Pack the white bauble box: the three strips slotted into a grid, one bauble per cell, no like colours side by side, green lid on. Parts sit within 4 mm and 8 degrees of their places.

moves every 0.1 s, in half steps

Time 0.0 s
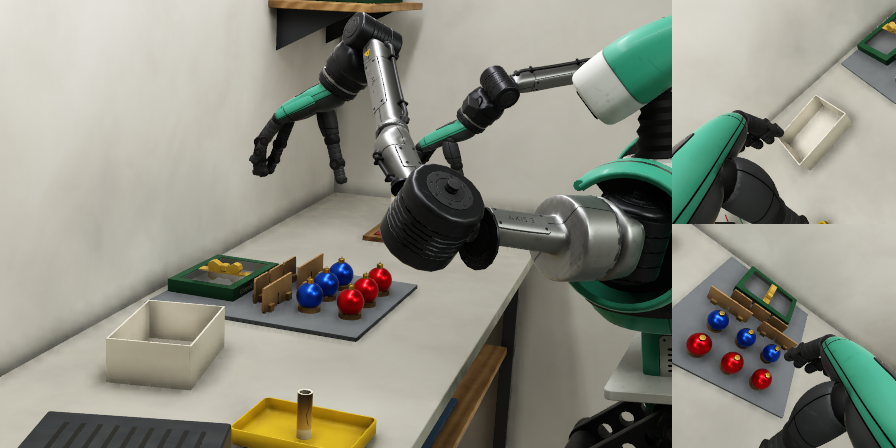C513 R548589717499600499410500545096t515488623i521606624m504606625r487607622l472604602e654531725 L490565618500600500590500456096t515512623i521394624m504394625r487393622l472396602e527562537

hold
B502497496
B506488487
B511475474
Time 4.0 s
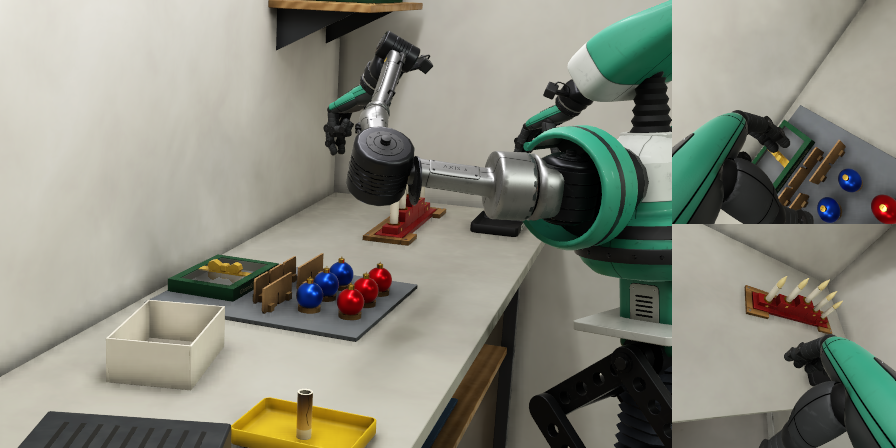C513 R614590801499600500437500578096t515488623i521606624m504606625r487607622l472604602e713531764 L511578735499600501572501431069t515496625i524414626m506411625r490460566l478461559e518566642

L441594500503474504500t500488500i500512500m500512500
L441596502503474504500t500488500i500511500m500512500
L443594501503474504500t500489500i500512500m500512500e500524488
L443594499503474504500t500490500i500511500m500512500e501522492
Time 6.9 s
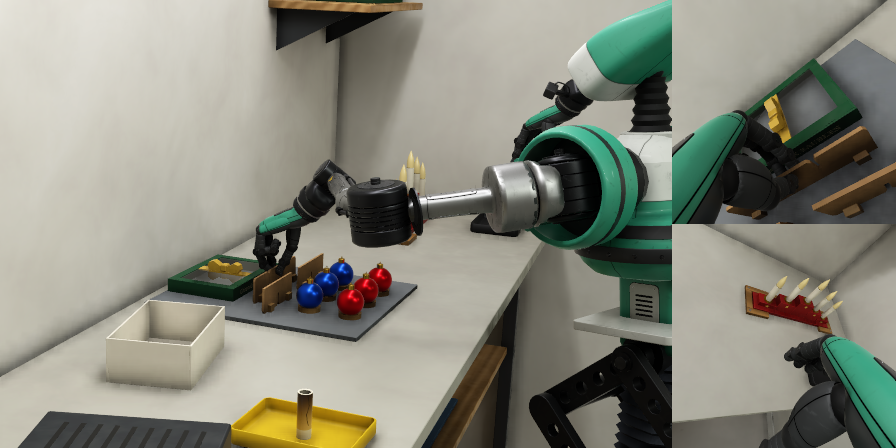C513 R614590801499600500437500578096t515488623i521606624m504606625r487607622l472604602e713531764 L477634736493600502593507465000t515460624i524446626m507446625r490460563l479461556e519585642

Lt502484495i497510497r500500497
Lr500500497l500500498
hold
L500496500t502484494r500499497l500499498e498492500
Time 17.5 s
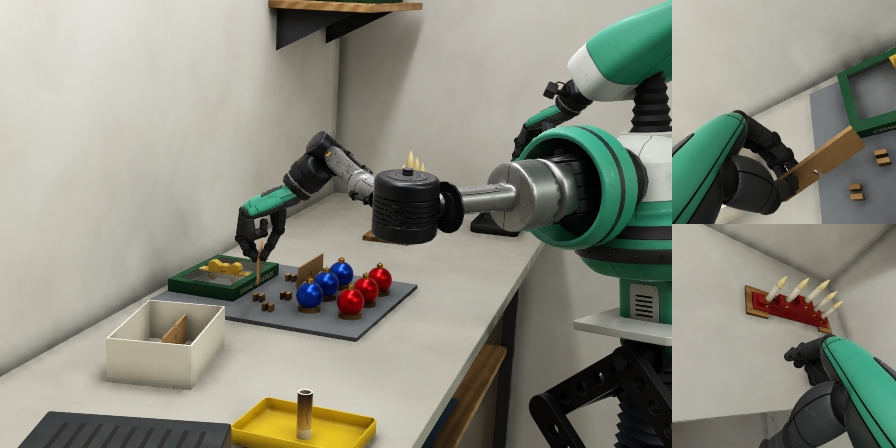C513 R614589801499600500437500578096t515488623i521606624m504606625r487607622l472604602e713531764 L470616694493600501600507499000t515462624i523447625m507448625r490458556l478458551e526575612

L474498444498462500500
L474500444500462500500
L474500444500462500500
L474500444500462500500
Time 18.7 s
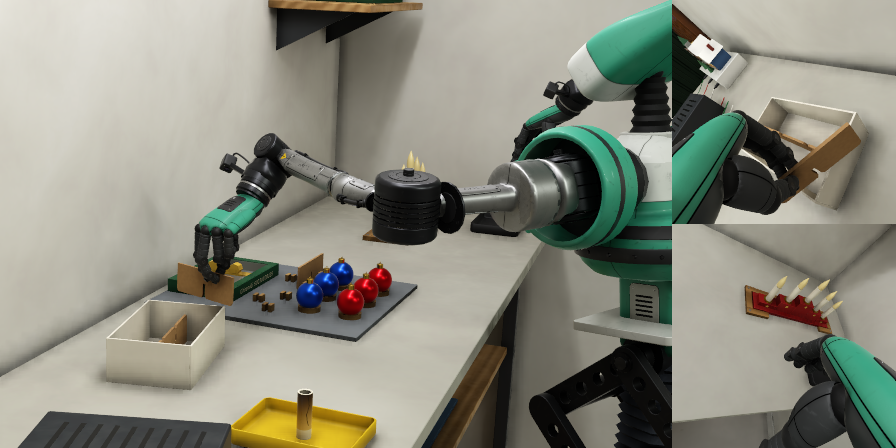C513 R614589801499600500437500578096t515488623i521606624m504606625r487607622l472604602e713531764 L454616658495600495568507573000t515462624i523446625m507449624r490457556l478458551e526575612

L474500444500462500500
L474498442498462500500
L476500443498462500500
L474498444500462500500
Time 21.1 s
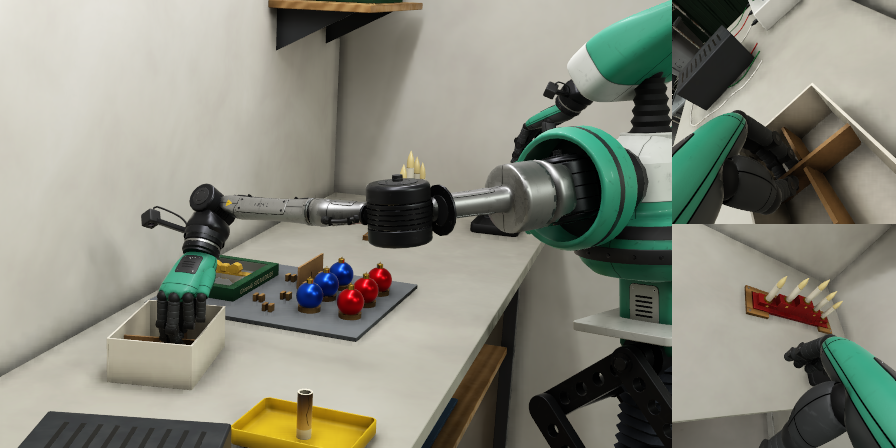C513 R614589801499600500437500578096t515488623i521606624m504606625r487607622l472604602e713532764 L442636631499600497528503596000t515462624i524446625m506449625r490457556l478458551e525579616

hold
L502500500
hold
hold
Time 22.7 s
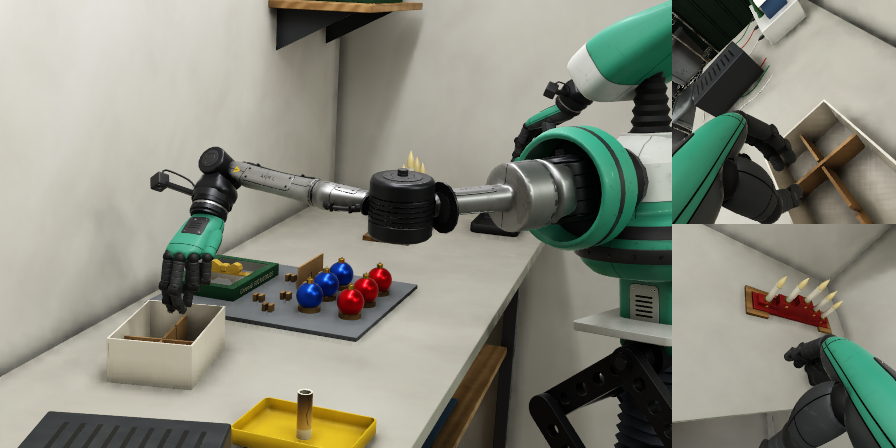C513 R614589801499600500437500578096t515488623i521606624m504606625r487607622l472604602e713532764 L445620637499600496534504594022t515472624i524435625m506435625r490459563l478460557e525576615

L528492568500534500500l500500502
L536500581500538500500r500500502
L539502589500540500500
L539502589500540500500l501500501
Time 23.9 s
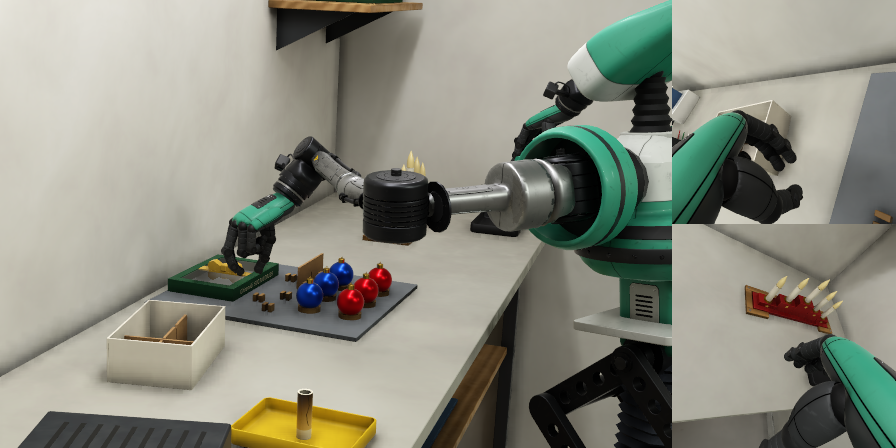C513 R614589801499600500437500578096t515488623i521606624m504606625r487607622l472604602e713531764 L467620689495600498592506539022t515472624i524435625m506435625r490459566l478461560e523577619

L539502587500540500500
L539502587502538502500
L539500589500538502500
L539500589500540500500e490502536
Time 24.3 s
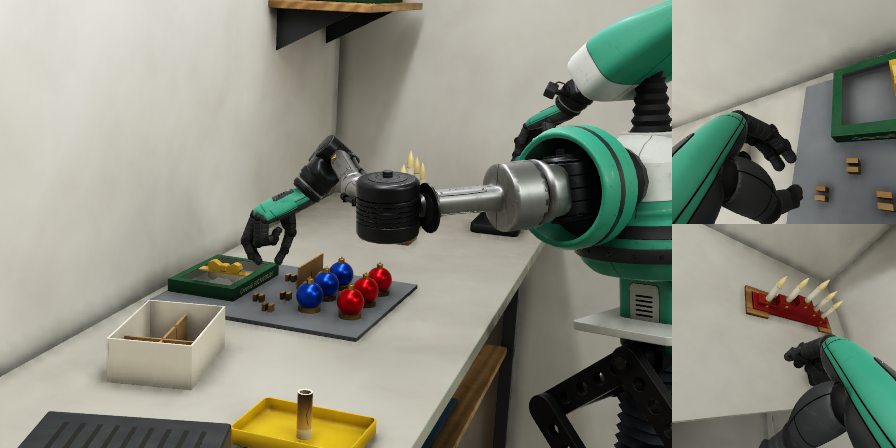C513 R614589801499600500437500578096t515488623i521606624m504606625r487607622l472604602e713531764 L475621708494600499599507512022t515472624i524435625m506435625r490459566l478461560e521579626

L539500589500540500500e490500538
L539500587500538500500e491500542
L537502585500538502500
L536500583502538502500
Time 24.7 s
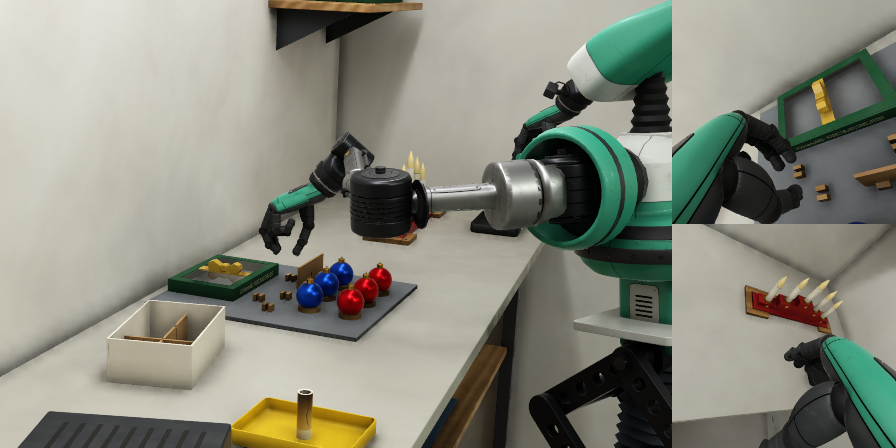C513 R614589801499600500437500578096t515488623i521606624m504606625r487607622l472604602e713531764 L483621726493600501598507484022t515472624i524435625m506435625r490459566l478461560e519579635

L529504564502538500500
L522506549500534500500
L523518555500522500500
L530530568
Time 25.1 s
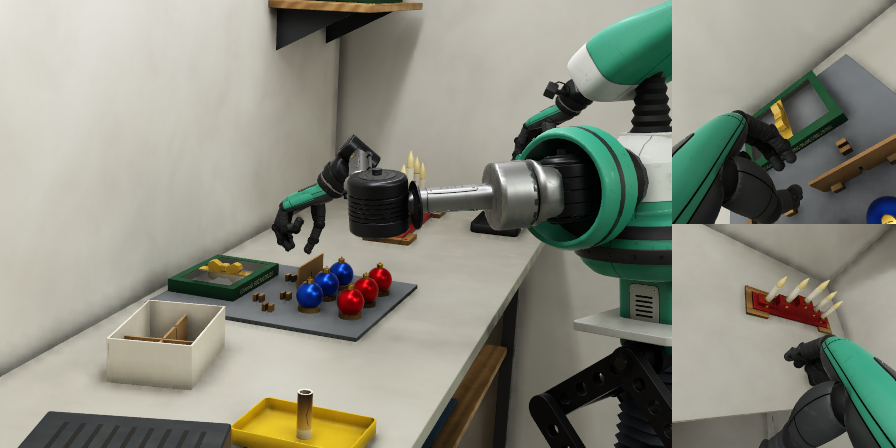C513 R614589800499600500437500578096t515488623i521606624m504606625r487607622l472604602e713531764 L488623738493600502593507465022t515472624i524435625m506435625r490459566l478461560e519581641

L526534560
L517530542
L509516519
L503504504
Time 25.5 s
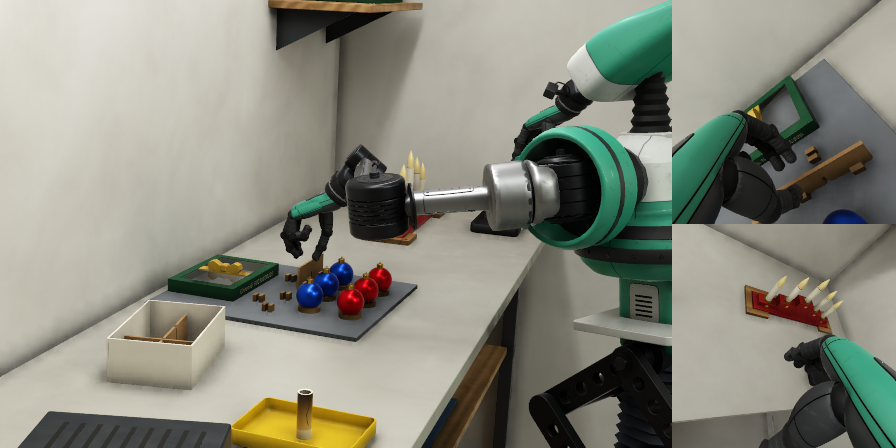C513 R614590801499600500437500578096t515488623i521606624m504606625r487607622l472604602e713532764 L492629746494600502593507465022t515472624i524435625m506435625r490459566l478461560e519584650

hold
hold
L500512500t500498500i500502500m500502500
L500526500502500502500t500496500i500505500m500504500
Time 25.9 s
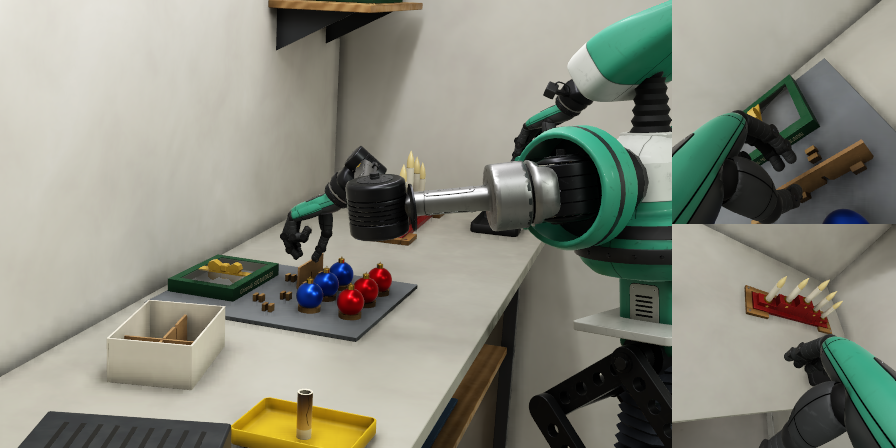C513 R614589801499600500437500578096t515488623i521606624m504606625r487607622l472604602e713531764 L491630746493600502593507465020t515471624i524436625m506436625r490459566l478461560e519584649

L500530500t500496500
L500526498t500496500i500505500m500504500
Lt500496500i500505500m500504500
L502506500i500505500m500504500
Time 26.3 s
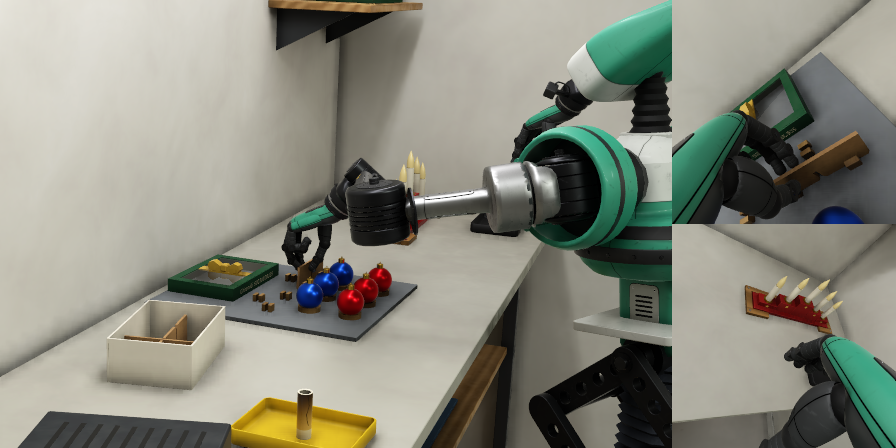C513 R614589801499600500437500578096t515488623i521606624m504606625r487607622l472604602e713532764 L491634745493600503593508465009t515466624i524442625m506441625r490459566l478461560e519586649

Lt500496500i500505500m500504500
Lt500496500i500505500m500504500
Li499505500m500504500
Lt499496500m500505500
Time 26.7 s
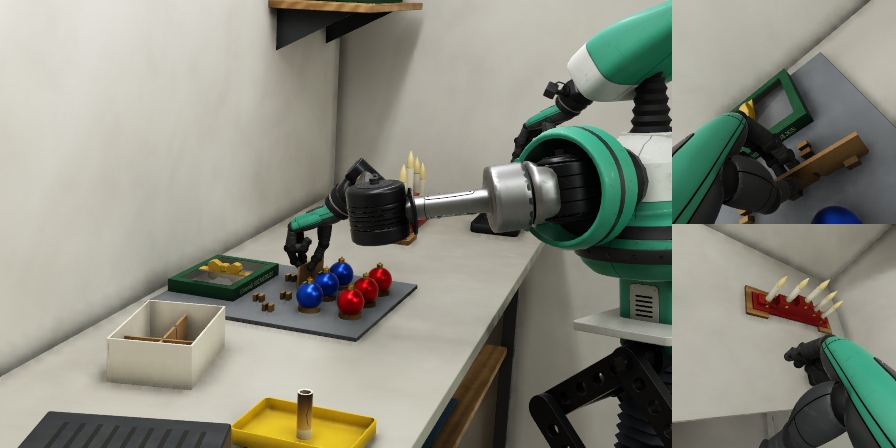C513 R614589801499600500437500578096t515488623i521606624m504606625r487607622l472604602e713532764 L491634746493600503593508465002t515463624i524447626m506446625r490459566l478461560e519586649

Lt500499500i499502499m500500499
Lt500493498i499504499m500501499r500500499l501500499
Lt501488495i499506497m500503497r500500497l501500497
Lt502485495i498507497m500506498
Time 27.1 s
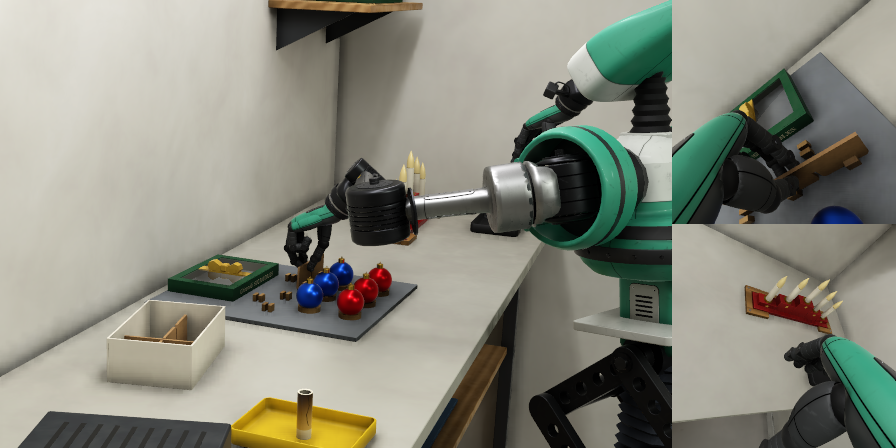C513 R614589801499600500437500578096t515488623i521606624m504606625r487607622l472604602e713532764 L492635746493600503593508465000t515462624i524448626m506446624r490460564l479461558e519586649

Lt501487495m499506497r500500497l501500497
Lt501487496i498509497m499506498r500500497l501500497
L500496500
L500480500t502487495r500500497l500500498e498486498
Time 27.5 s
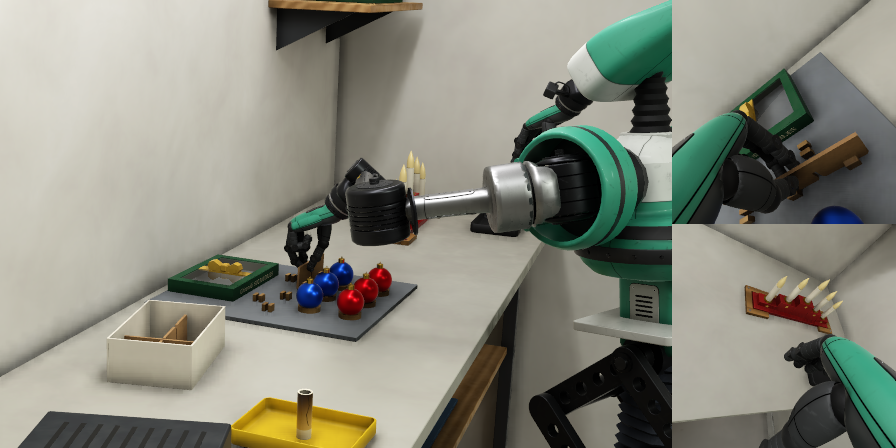C513 R614589801499600500437500578096t515488623i521606624m504606625r487607622l472604602e713532764 L491634746493600503593508465000t515462624i524448626m506447625r490460561l479461555e519586649

L498456498t502486495r500500497l500500498
L497428494
L494412487500498500500i497507497r500499497l500499498
L487430474500488500500
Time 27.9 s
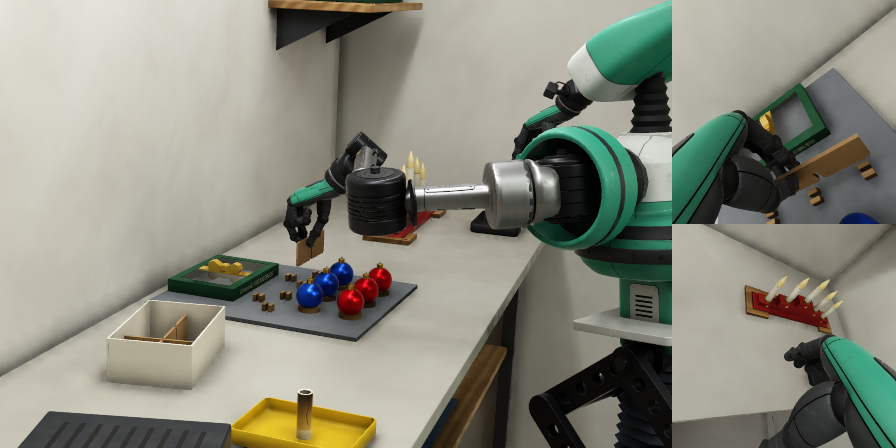C513 R614589801499600500437500578096t515488623i521606624m504606625r487607622l472604602e713532764 L490620744492600503594508466000t515462624i524448626m506447625r490459558l479460552e519581648

L481460459500476500500
L475486445500468500500
L467494435500464500500r499499499l500499499
L466500429500462500500e501494467
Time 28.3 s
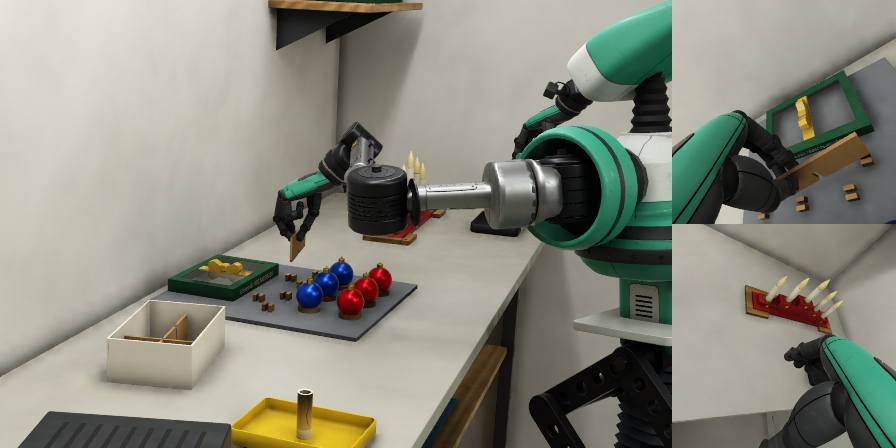C513 R614589801499600500437500578096t515488623i521606624m504606625r487607622l472604602e713532764 L485617732492600502599508489000t515462624i523448626m506447625r490459557l479459551e518580643

L465498427500460500500e501490469
L465498427498460500500r500498499l500499500
L466500429498462498500
L466500429500462498500
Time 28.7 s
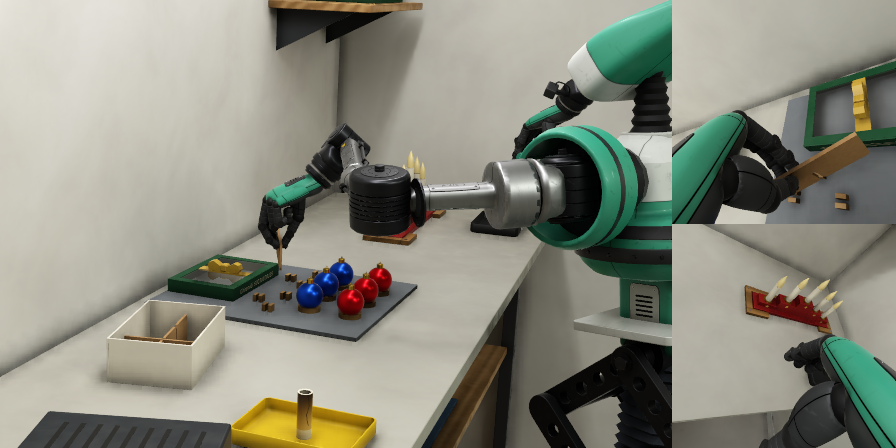C513 R614589801499600500437500578096t515488623i521606624m504606625r487607622l472604602e713531764 L478617717492600499598508516000t515462624i523448626m506447625r490457556l478458551e519579637

L465500427500462500500
L465500427498462500500
L466500429498462500500
L466498429500462500500
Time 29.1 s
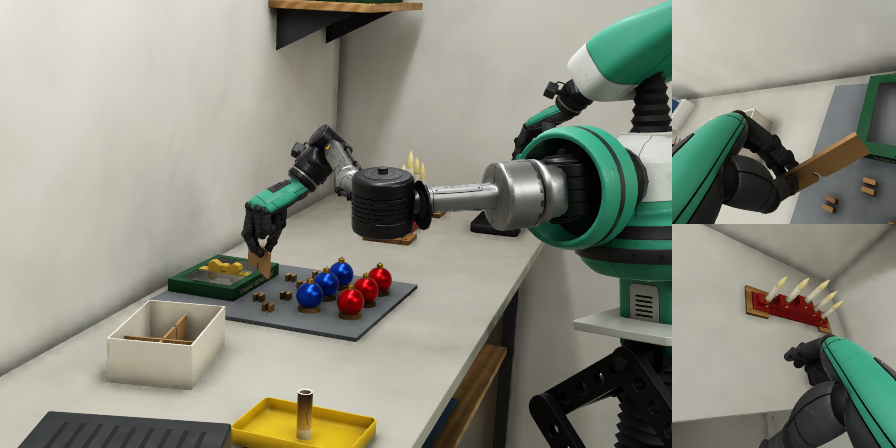C513 R614589801499600500437500578096t515488623i521606624m504606625r487607622l472604602e713531764 L471617702493600497590508542000t515462624i523448626m506447625r490457556l478458551e520578632

L466498429500462500500
L465498427500460500500
L465500427500462500500e503492483
L465500427498462500500e504494485
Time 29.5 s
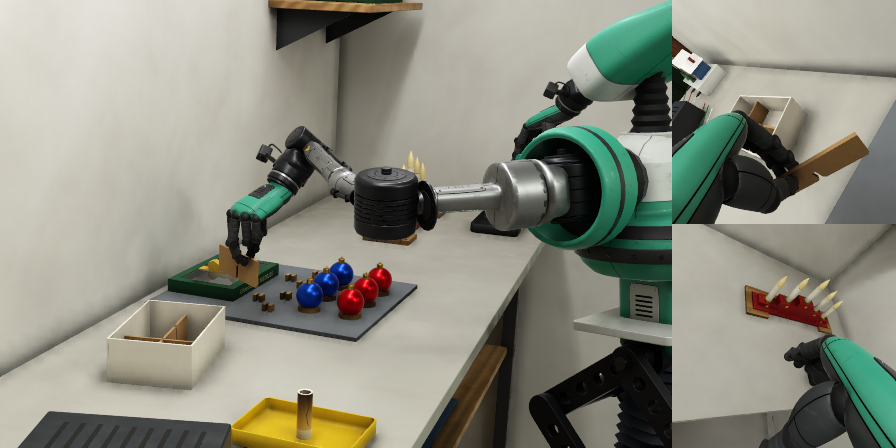C513 R614589801499600500437500578096t515488623i521606624m504606625r487607622l472604602e713531764 L464617687494600496576507565000t515462624i523448626m506447625r490457556l478458551e520578628

L465498427498462500500e502494489
L465500427498462500500
L463500427500462500500
L466500429500462500500
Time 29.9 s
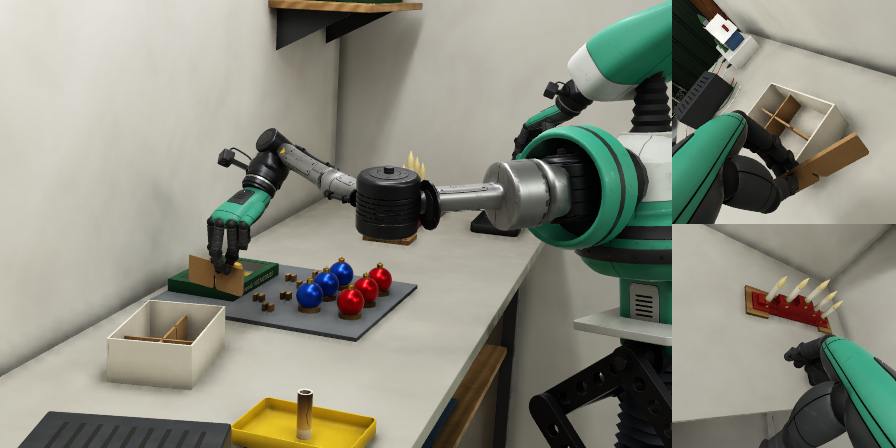C513 R614589801499600500437500578096t515488623i521606624m504606625r487607622l472604602e713531764 L456617672496600494555507583000t515462624i523448626m506447625r490457556l478458551e521577625

L466498429500462500500
L466498429500462500500
L466498429500462500500
L468500430498464500500
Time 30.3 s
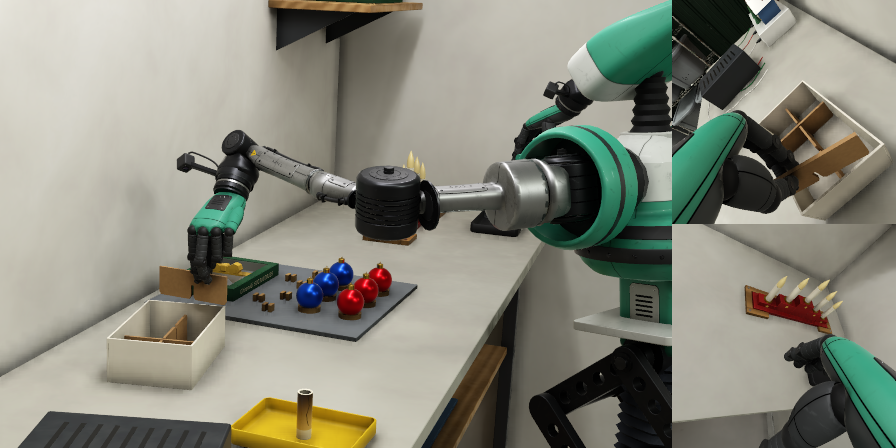C513 R614589801499600500437500578096t515488623i521606624m504606625r487607622l472604602e713531764 L450617657498600494531506595000t515462624i523448626m506447625r490457556l478458551e521577626

L469498436498466500500
L476498451498474502500
L484498468500482502500
L493500483
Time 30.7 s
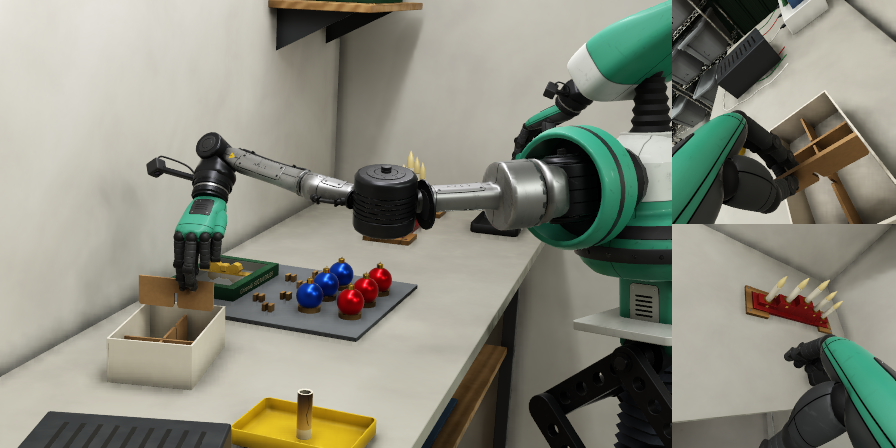C513 R614589801499600500437500578096t515488623i521606624m504606625r487607622l472604602e713531764 L445617648499600493514507599000t515462624i523448626m506447625r490457556l478458551e520577629

hold
L500500500498500500500
hold
hold
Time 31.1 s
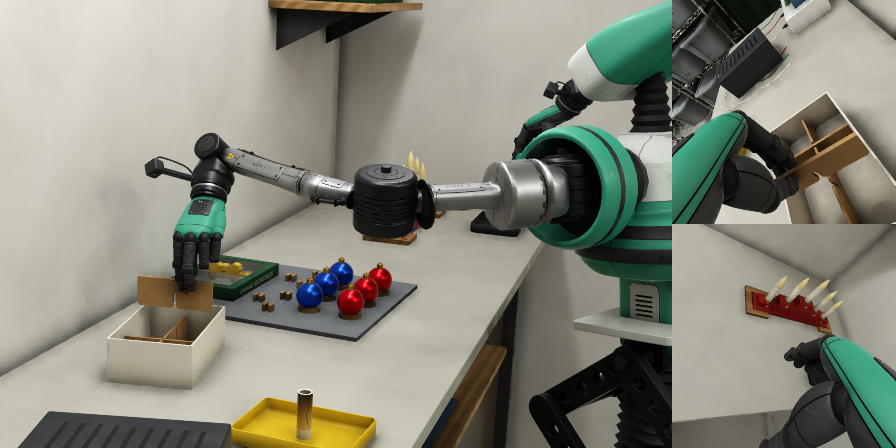C513 R614589801499600500437500578096t515488623i521606624m504606625r487607622l472604602e713531764 L445617648499600493514508599000t515462624i523448626m506447625r490457556l478458551e520577629

L500518500
L502536500500498498500
L502552500
L500556502500496498500
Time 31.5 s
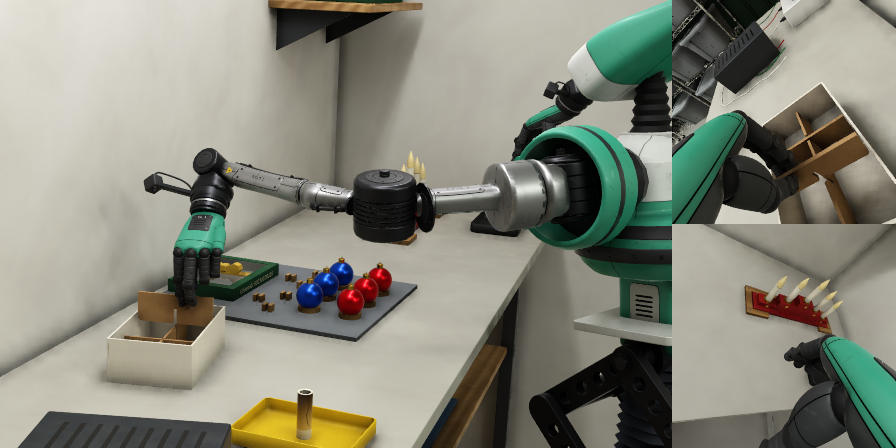C513 R614589801499600500437500578096t515488623i521606624m504606625r487607622l472604602e713531764 L445625648500600492513508599000t515462624i523448626m506447625r490457556l478458551e520579630

L500548502e497506509
L500534502
L500528498
L502530498
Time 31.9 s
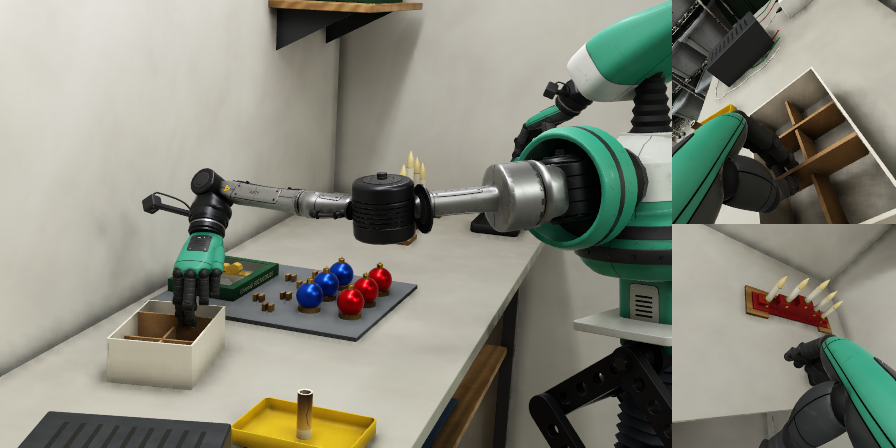C513 R614589801499600500437500578096t515488623i521606624m504606625r487607622l472604602e713532764 L445632648500600492512508599000t515462624i523448626m506447625r490457556l478458551e520581631

L502526498
L500520500
hold
L500504502
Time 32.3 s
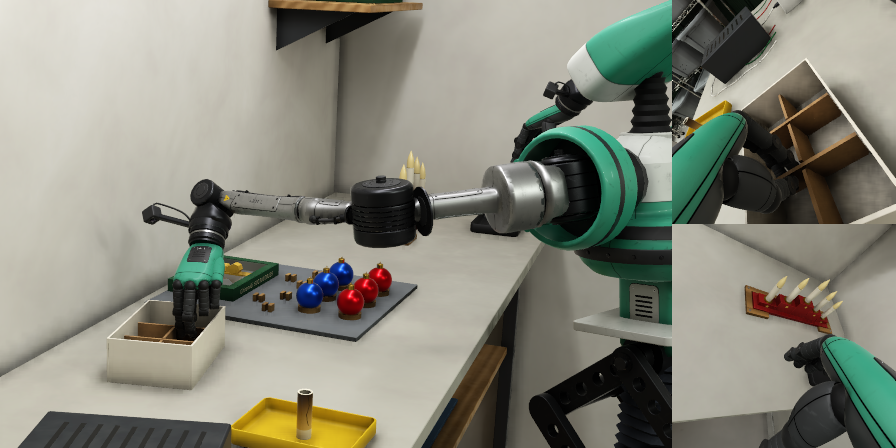C513 R614589801499600500437500578096t515488623i521606624m504606625r487607622l472604602e713532764 L445636648500600492512508599000t515462624i523448626m506447625r490457556l478458551e520582631

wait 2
Lt501489497i499505498m500504498
Lt500496499i500502499m500502499
Lt500501500i500499500m500499500
Lt500501500i500499500m500499500
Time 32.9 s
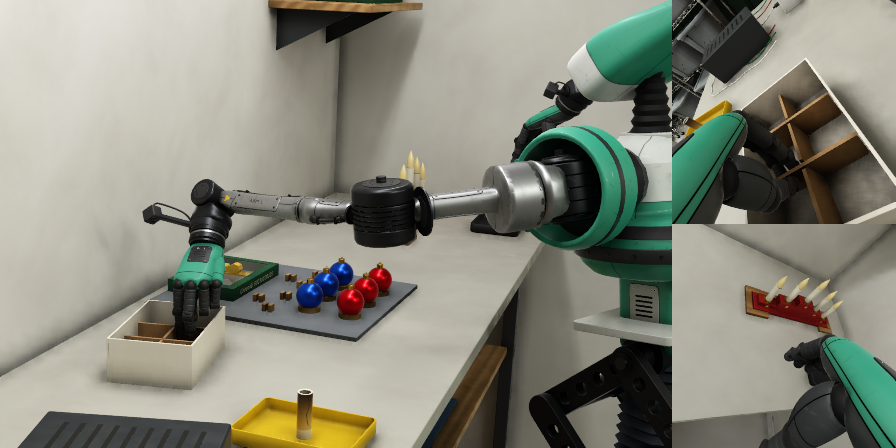C513 R614589801499600500437500578096t515488623i521606624m504606625r487607622l472604602e713532764 L445636648500600492512508599002t515463624i524447626m506446625r490457556l478458551e520582631

L500502498t500502500i499498500m500498500
L500498498t500502500i500498500m500497500
L500480500t500506500i500493500m500494500r500501501l500501501
L500456502t500508500i500489500m500491500r500500503
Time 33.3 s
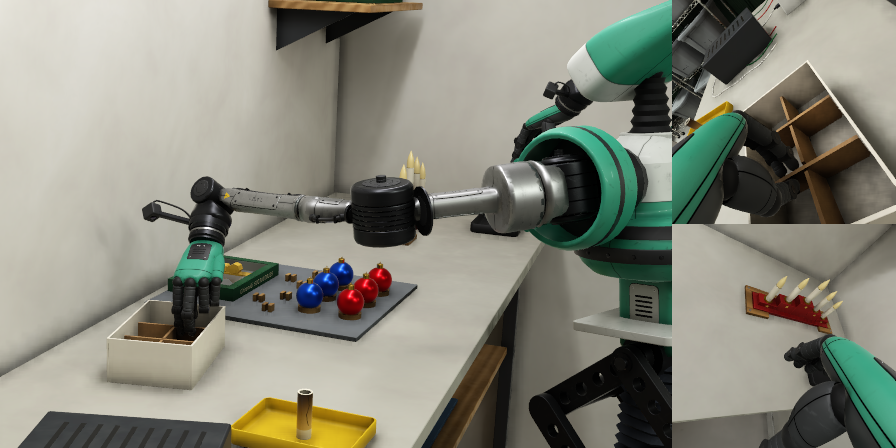C513 R614589801499600500437500578096t515488623i521606624m504606625r487607622l472604602e713532764 L445634648500600492512508599010t515467624i523442626m506441625r490457556l478459551e520582631

L501432506t500506500i500491500r500501504l501502505
L504422513r500502507l501501503
L504434522l500501503
L505458528r500500503l500501504e497478517
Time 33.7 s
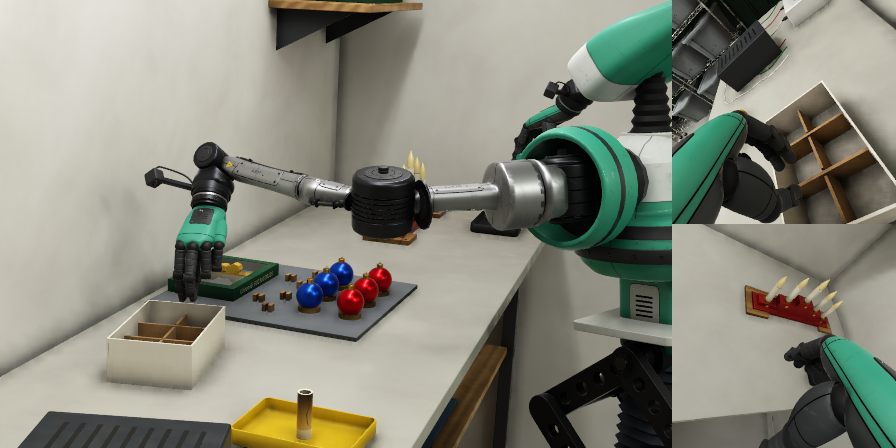C513 R614589801499600500437500578096t515488623i521606624m504606625r487607622l472604602e713532764 L446620651500600492512507599021t515471624i523435626m506435625r490459563l478460555e519578632

L503482518r500500502e496482513
L501494508r500500502l501500504
Ll501500502
Lr500501501
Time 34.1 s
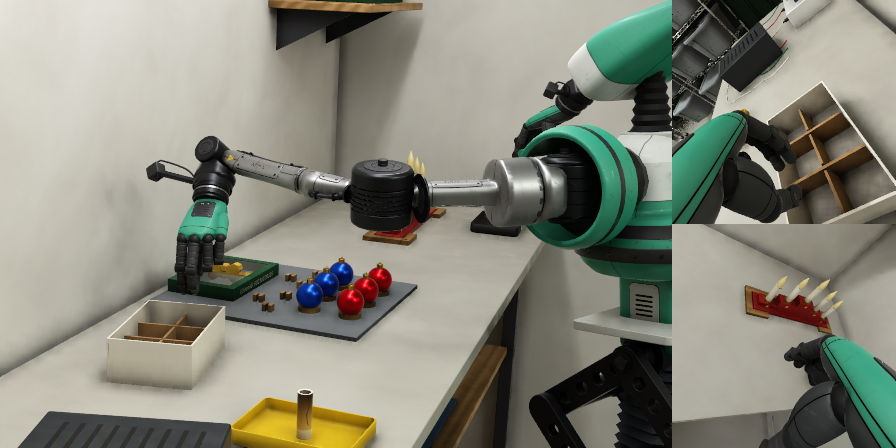C513 R614589801499600500437500578096t515488623i521606624m504606625r487607622l472604602e713531764 L446619653500600492512508599021t515472624i523435626m506435625r490459566l479461560e519576633

Lr500501501
Lt500504501i500494501m500503498
Lt500516502i498481502m499515486
Lt500530501i495469501m499521468
Lt501533498i496467497m500517456
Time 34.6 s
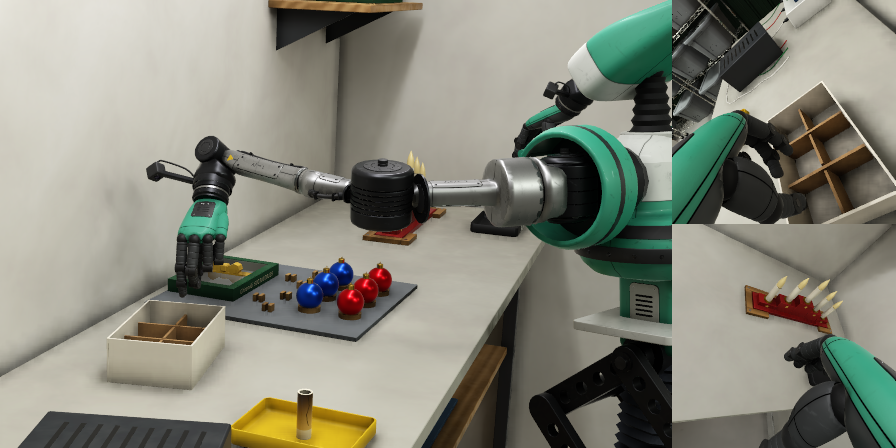C513 R614589801499600500437500578096t515488623i521606624m504606625r487607622l472604602e713531764 L446619653500600492512508599038t514486627i522416628m505450610r490460566l479461560e519576633

Lt500526496i494478495m501507468
hold
Lm500500495
Lm500499496
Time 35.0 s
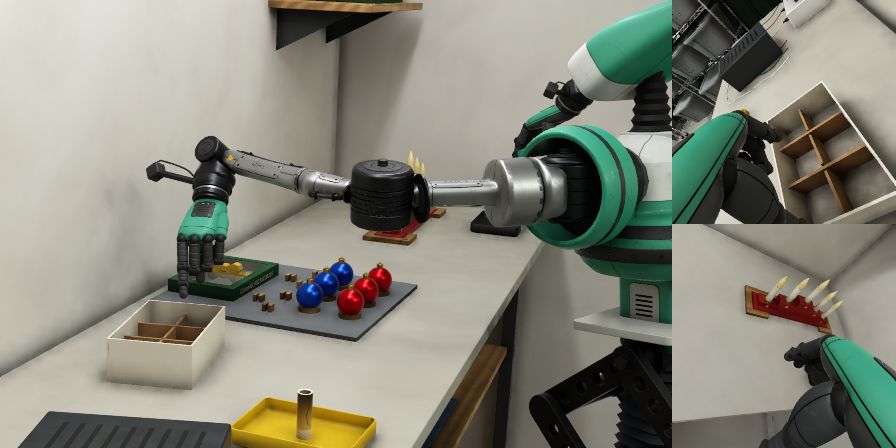C513 R614589801499600500437500578096t515488623i521606624m504606625r487607622l472604602e713531764 L446619653500600492512508599068t514511623i516399625m506457578r490460566l479461560e519576633

hold
Lt501500500
hold
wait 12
L505500505500506500500t500490501i500503500
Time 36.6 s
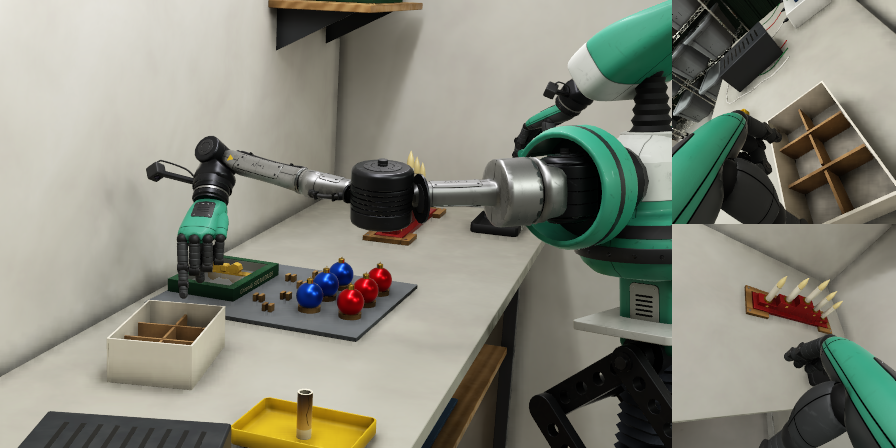C513 R614589801499600500437500578096t515488623i521606624m504606625r487607622l472604602e713531764 L446619653500600492512508599069t515512623i516399625m506456575r490460566l479461560e519576633

L512500512500514500500t500485501i500509500
L520500521500524500500t499483501i499510500
L527500528500532500500t499486501
L530500533500536498500t500486500i500507499
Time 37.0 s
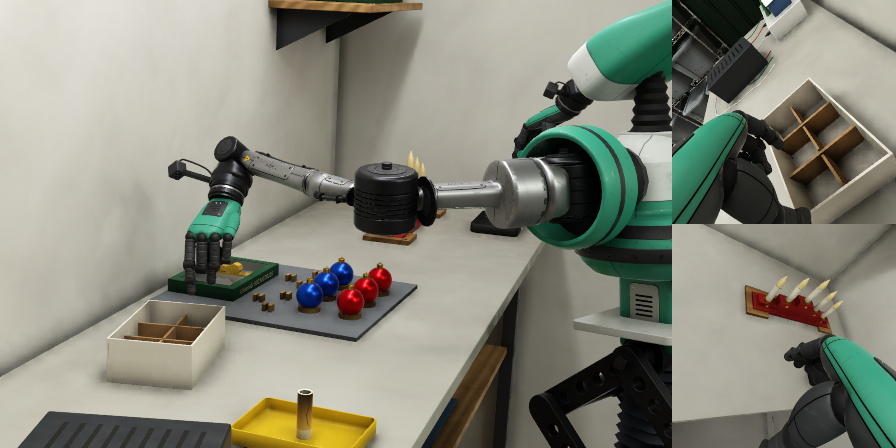C513 R614589801499600500437500578096t515488623i521606624m504606625r487607622l472604602e713531764 L450619658498600492530508595044t515492624i515410626m506456575r490460566l479461560e520576628

L532500535502538498500t500487500i500511500
L532502535502538498500t500489500i500511500
L532502533502538498500t500491500i500512500
L532502535502538500500t500492500i500512500
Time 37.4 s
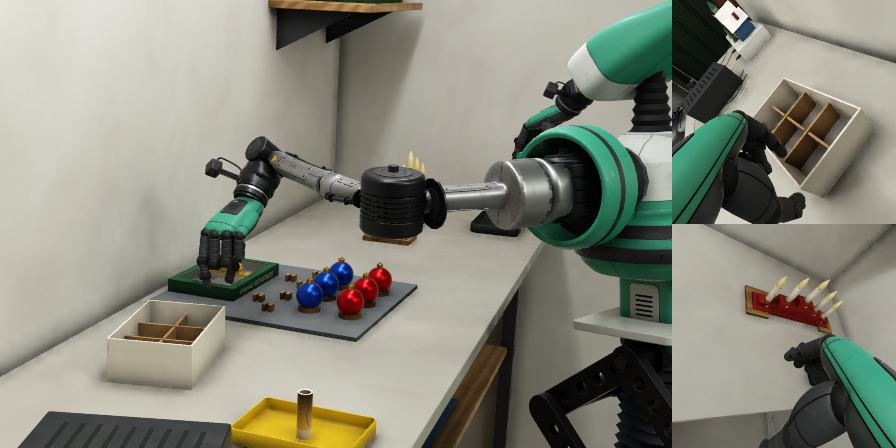C513 R614589801499600500437500578096t515488623i521606624m504606625r487607622l472604602e713531764 L457619665497600493554507584024t515479624i515424626m506456575r490460566l479461560e522576621

L532500535500538500500t500492500i500512500
L532502535500538498500t501500500i500503500
L530502535502538498500t501493498i501508498m500500498r500499498l500499498
L530502533502538498500t500498500i500504500m500500499r500499500l500499500
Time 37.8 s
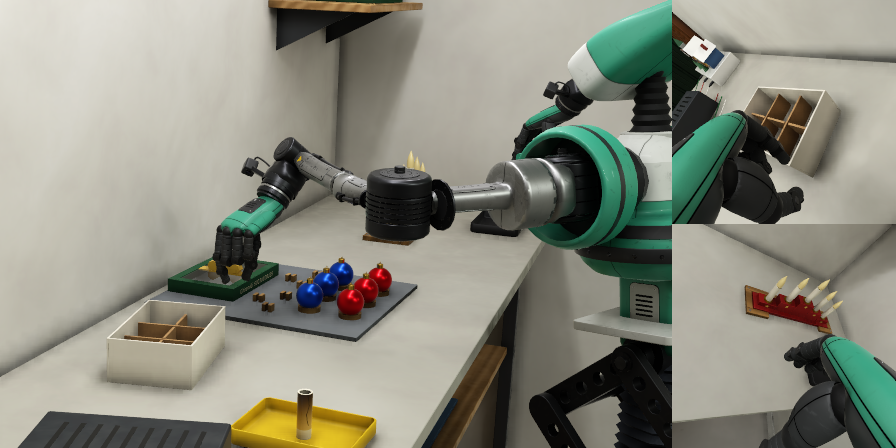C513 R614589801499600500437500578096t515488623i521606624m504606625r487607622l472604602e713531764 L463620672496600494575507566013t515473624i516434625m506456574r490460565l479461559e524575616

L532500533502538500500t500497499i500505499
L532500533502538500500t500495499i500507499m500500498r500500499l500500499
L532500535502538500500t500502500i500499500m500500501r500501500l500501500
L530502535500538498500t500497500i500503500m500500501
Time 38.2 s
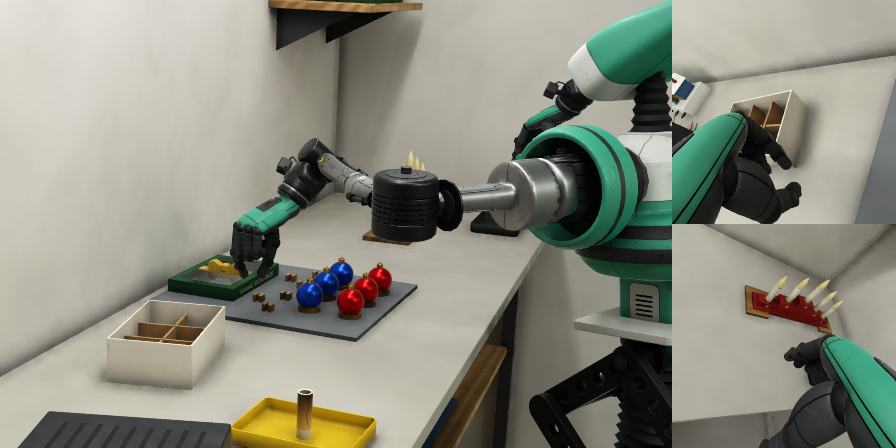C513 R614589801499600500437500578096t515488623i521606624m504606625r487607622l472604602e713531764 L470620679495600496590507543008t515471623i516437625m506457573r490460565l479461559e526575612

L530502535500538498500t499502501i499497501m500500502
L530500533502538500500t500499500i500502500
L530500533502538500500t500501501i500497501
L532500533502538500500i500498500
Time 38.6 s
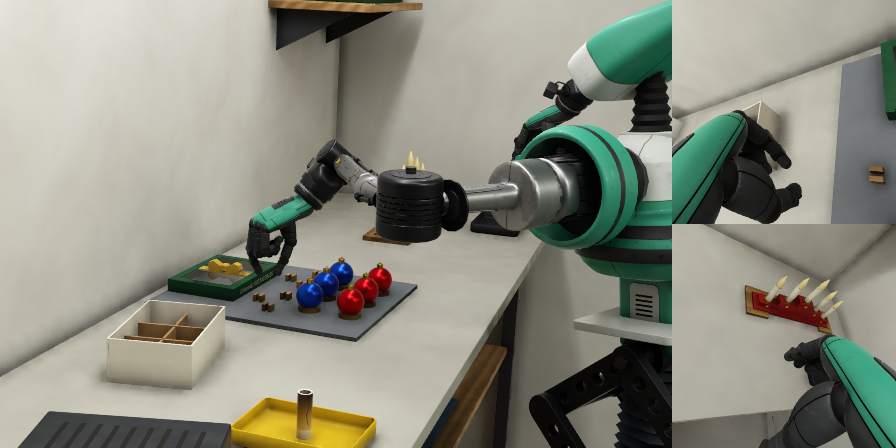C513 R614589801499600500437500578096t515488623i521606624m504606625r487607622l472604602e713531764 L476620687494600498598506517009t515471624i516436625m506457574r490460566l479461559e527574610

L532502533502538498500
L530502535502538498500
L530502535502538498500
L528500532502538500500
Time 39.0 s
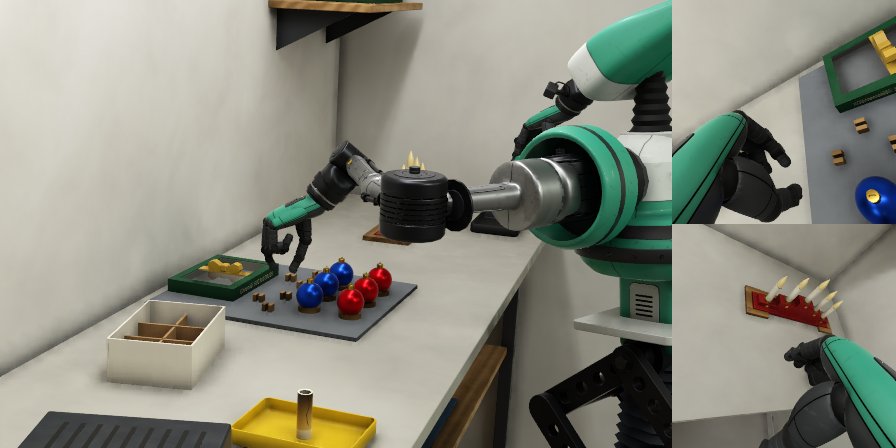C513 R614589801499600500437500578096t515488623i521606624m504606625r487607622l472604602e713531764 L482621694495600500599505490010t515471625i516435625m506456574r490460566l479461559e529574608

L525500526502538500500
L522502521502538500500
L519504519502536500500
L528512532500526500500
